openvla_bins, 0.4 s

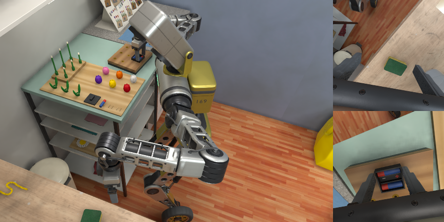R -151 -322 1631, -5 68 74, -46 64 -62, 57. L -170 236 921, -5 67 74, 11 74 -67, 110. Base. Camera 1056, 5 -67 -74

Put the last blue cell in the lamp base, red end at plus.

124 123 114 128 128 128 132 128 128 128 128 128 128 255 128 128 128
